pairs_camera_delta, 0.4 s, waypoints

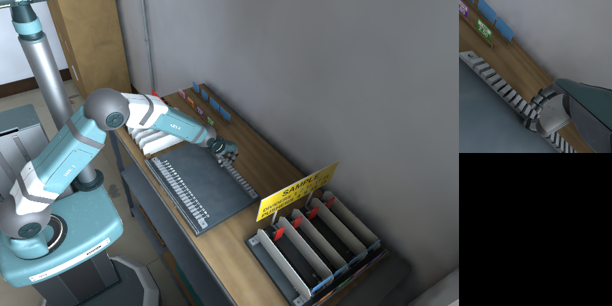R -15 35 1226, -6 71 70, 78 -40 48, 17, tips 15 28 124, 24 60 125, 6 59 125. Base. Camera 948, 7 -70 -72

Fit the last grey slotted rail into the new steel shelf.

position x=-3 y=-13 z=-7 rotation rx=-0.1 ry=+0.0 rz=+0.0 grip=+9 thumb thumb_x=+0 thumb_y=-5 thumb_z=+0 index index_x=+0 index_y=+4 index_z=+0 middle middle_x=+0 middle_y=+5 middle_z=+0 | base forward=+0 left=+0 turn_left=+0.0
